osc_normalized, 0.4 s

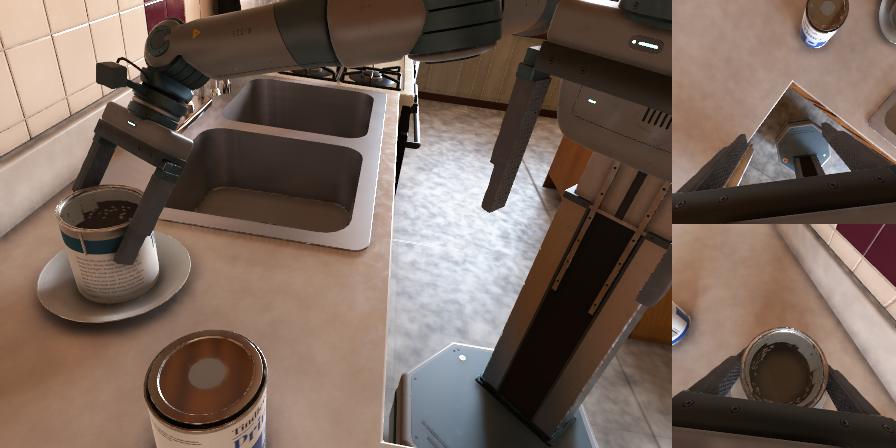R 825 -324 1003, 57 16 -80, 27 -96 0, 111. L 553 119 1187, 0 0 -100, 0 -100 0, 128. Camera 900 227 1386, -55 -62 -57, -79 60 10

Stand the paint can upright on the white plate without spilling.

[0.005, 0.006, -0.015, 0.000, 0.000, 0.000, -1.00, -0.004, 0.003, 0.002, 0.000, 0.000, 0.000, -1.00]
